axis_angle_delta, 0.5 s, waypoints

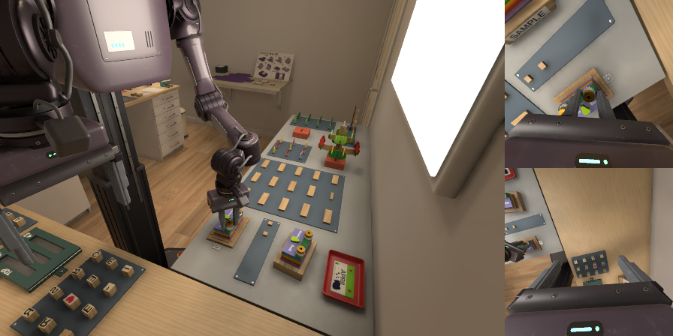R 398 -322 365, 0 0 -100, 0 -100 0, 110. L 381 26 63, 0 0 -100, -57 -82 0, 30. Base. Camera 702 -410 595, -42 74 -53, 86 51 3

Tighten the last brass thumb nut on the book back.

right position: 0.0 0.0 0.0; rotation: -0.66 -0.75 -0.01 0.1
left position: -0.1 0.0 0.1; rotation: 0.00 0.00 1.00 62.0
base: 0.0 0.0 0.0
